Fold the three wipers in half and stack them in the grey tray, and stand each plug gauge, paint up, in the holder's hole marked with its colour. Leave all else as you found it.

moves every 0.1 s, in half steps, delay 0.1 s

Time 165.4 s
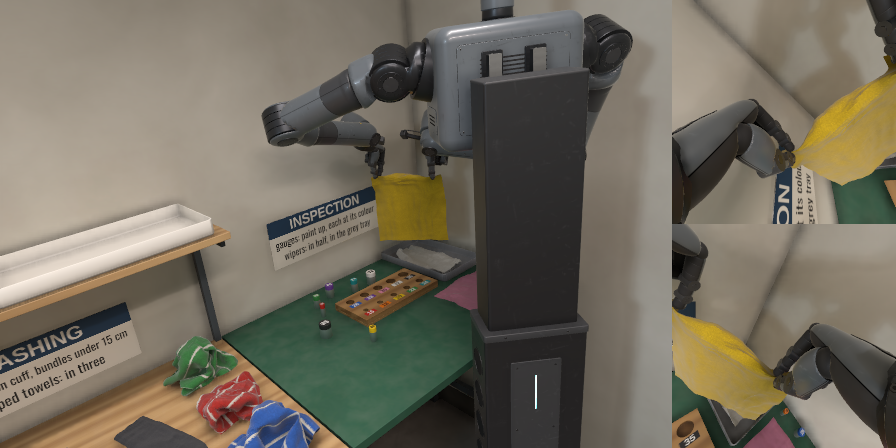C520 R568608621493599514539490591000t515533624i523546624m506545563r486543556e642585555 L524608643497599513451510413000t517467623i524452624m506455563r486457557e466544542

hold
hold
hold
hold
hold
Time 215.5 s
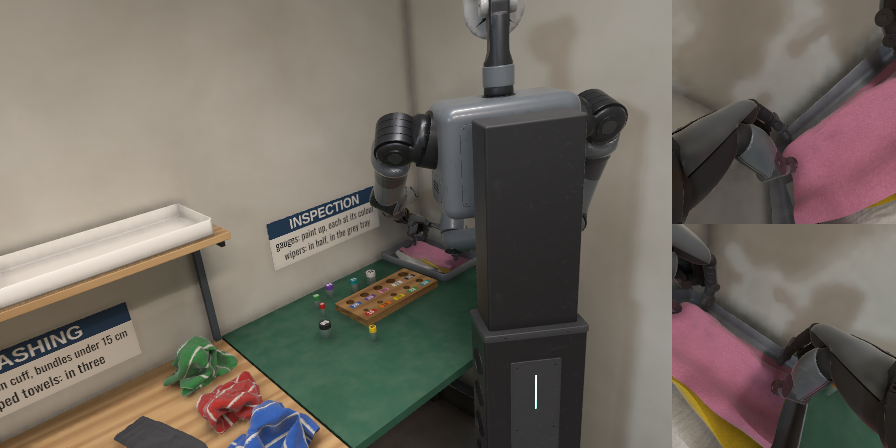C520 R589687635494597524568487572012t517527624i525566625m506543574r487540567e641627546 L558687676503598520423514438014t517475623i525433625m506456575r487460567e527608573

R499468498 L496470498
R499462496497498500500 L491462492498498501500
R498458491496496498500 L485458484498496501500
R496460488496496498500 L482460476496494501500
R493464488494494499500 L476462471496490501500
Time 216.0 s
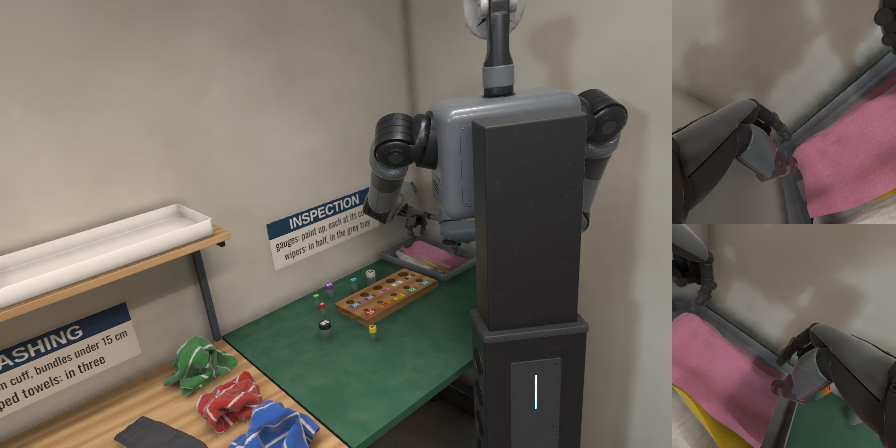C520 R589679634495597523567487573012t517527624i525566625m506543574r487540567e643627547 L556679674501598518423512437014t517475623i525433625m506456575r487460567e521612567

R490470487493490498500 L473468468494488502500
R490476487493490498500 L472476466493488500500
R490480487492490499500 L470480467493488500500
R490484487492490499500 L471484464493488500500
R489490488492490499500 L473488468493488500500
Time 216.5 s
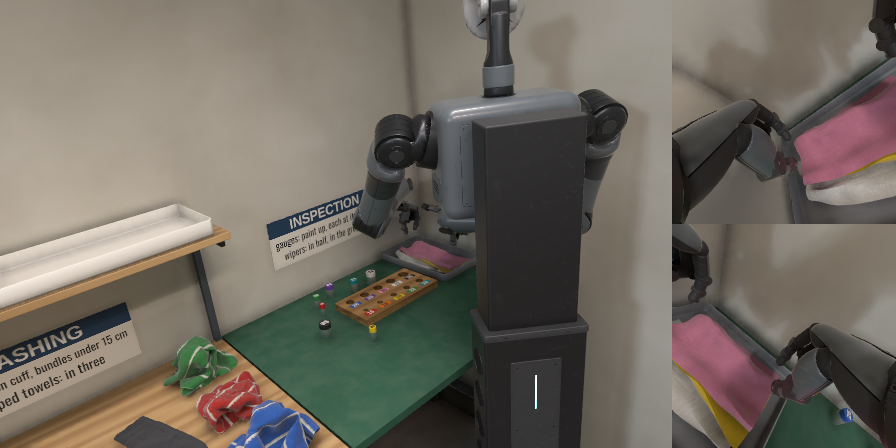C520 R587671630495599516561490578012t517527624i525566625m506543574r487540567e644627546 L549671665499599513430508429014t517475623i525433625m506456575r487460567e513618557

R490494490492492499500 L478492474494490499500
R495496494494494499500 L486496481496494501500
R498498497497496500500 L489498488497496500500
hold
hold
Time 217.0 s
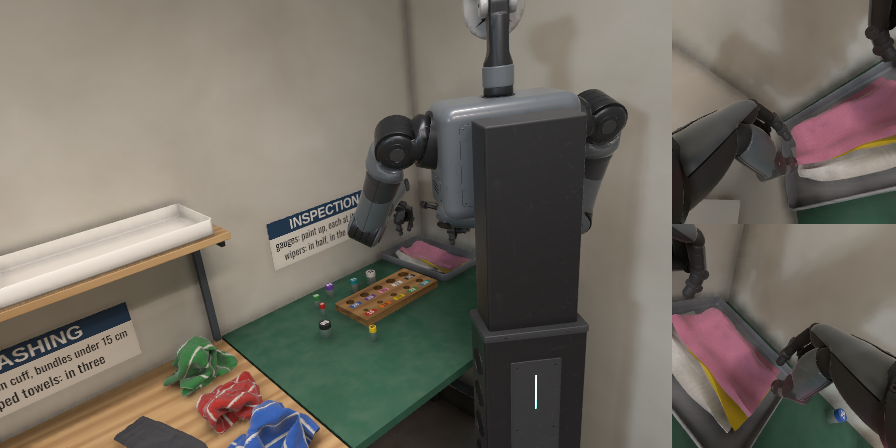C520 R585669628495599510556495583012t517527624i525566625m506543574r487540567e644627546 L543669659498600508436505423014t517475623i525433625m506456575r487460567e509621551

hold
Lt500501501i500498501m500500501
Lt500509502i501488502m500499512
Lt500522502i502478502m500486533
Lt500531499i503469499m500456546
Lt500529496i503473496m500442536
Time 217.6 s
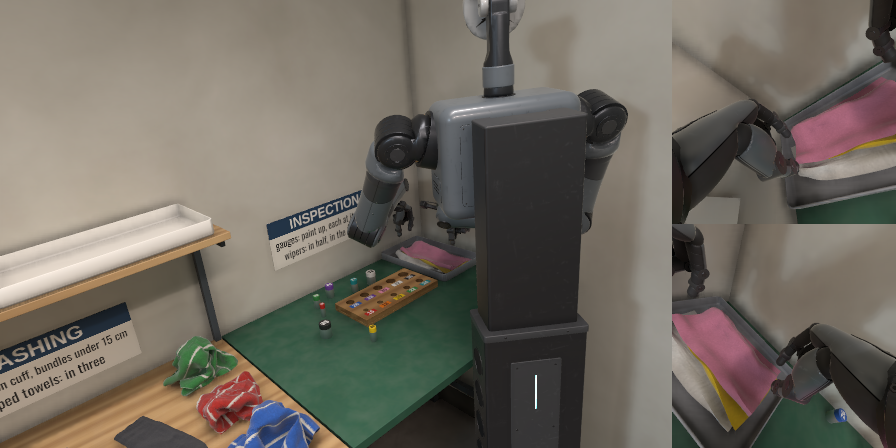C520 R584669628495599510556495583012t517527624i525566625m506543574r487540567e644627546 L543669659498600508436505423029t517484625i526421627m506455589r487460567e509621551

Lm500456516
Lt500509498m500476502
Lm500489500
Lm500493500
L499500498500498500500t500489502i500502500m500507500
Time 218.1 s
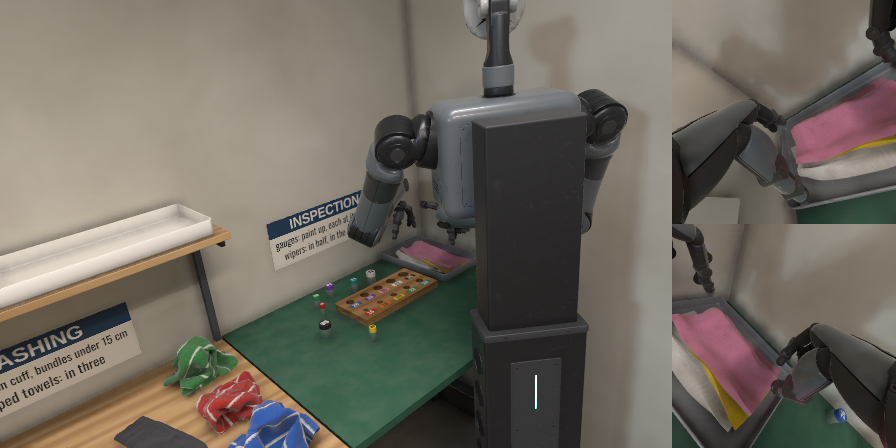C520 R584669628495599510556495583012t517527624i525566625m506543574r487540567e644627546 L543668659498600508436505423096t517513622i529398625m506397625r487460567e509621551

L495500494498496501500t500489502i499508500m500511500
L490500487498492501500t500487501i499509500m500511500
L484498479499486498500t500488500i499507499m500511500
L478500471498480497500t500489500i499507499m500512500
L472502463496474498500t500488500i499509500m500512500e506520455
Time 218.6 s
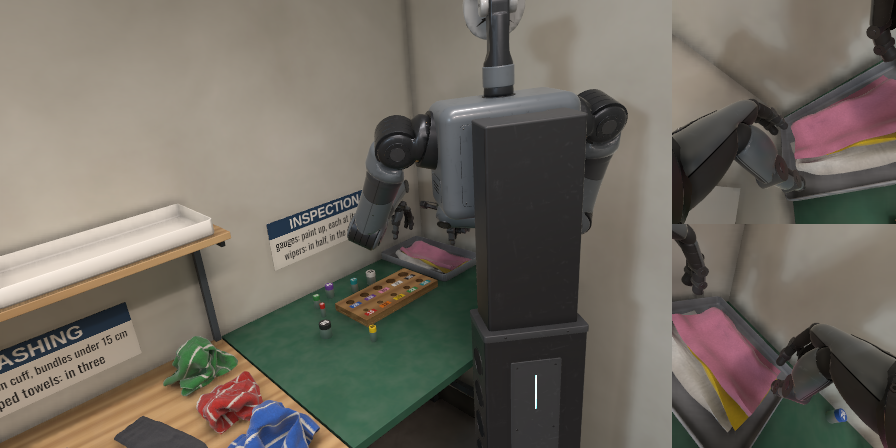C520 R584669628495599510556495583012t517527624i525566625m506543574r487540567e644627546 L541668656498600507441504419074t517498624i528408625m506407625r487460567e509622548

L467502460496470498500t500494500i499510500m500505500
L466502458496470498500t500496500i500504500m500505500
L465504457496470498500t500498500i500503500
L465504457496470498500t500495499m500504499
L465506457496470498500t500501500m500501500
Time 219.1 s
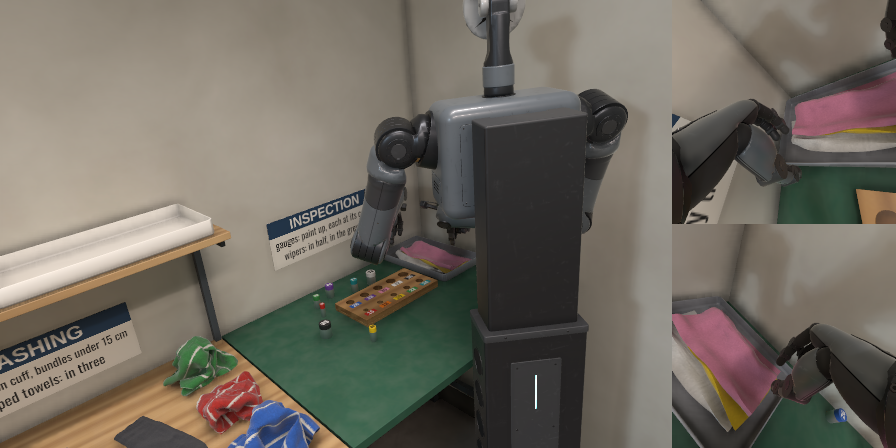C520 R584669628495599510556495583012t517527624i525566625m506543574r487540567e644627546 L532669645499600503465503406053t517488624i527418625m506419625r487460567e510627534

L465506457497470500500t500495499i500503499m500503499
L465506457497470500500t500501500i500501499m500499500
L463508455497468500500
L463510455497468500500i500499500
L463510455497470500500
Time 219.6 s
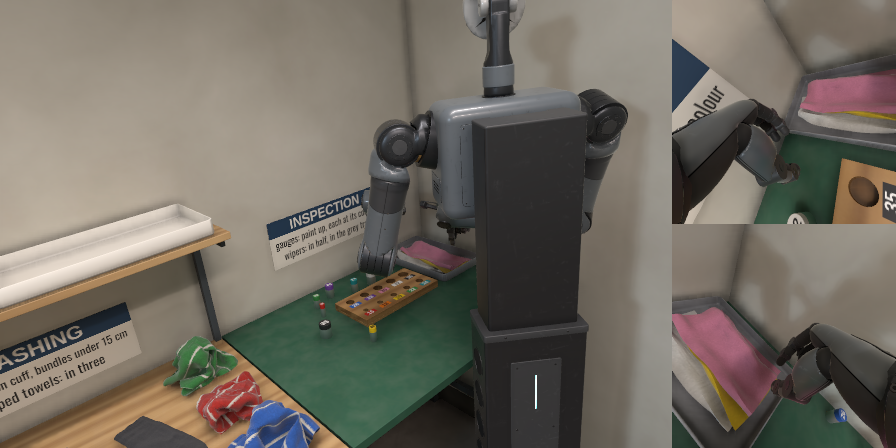C520 R584669628495599510556495583012t517527624i525566625m506543574r487540567e644627546 L523671633499600501493501400048t517485623i527421624m506420624r487460567e513630520

L463512455500470500500e499498453
L463520455500470500500e494496452
L466526458500472500500e506498458
L469528463500476500500e512500466
L477524472498480501500e501496474
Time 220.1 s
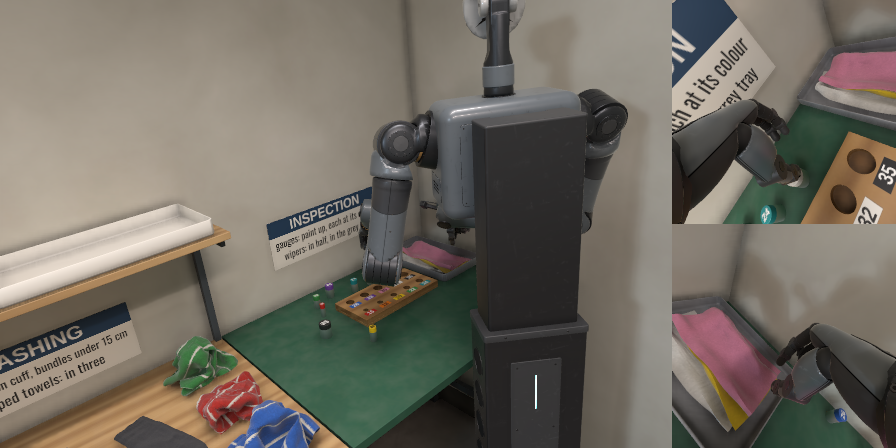C520 R584669628495599510556495583012t517527624i525566625m506543574r487540567e644627546 L513675621500600500521500402050t517486623i527420624m506420624r487460567e515630508

L486518481498486501500e490494483
L492512489500492500500e489496488
hold
L499502498
L500500500
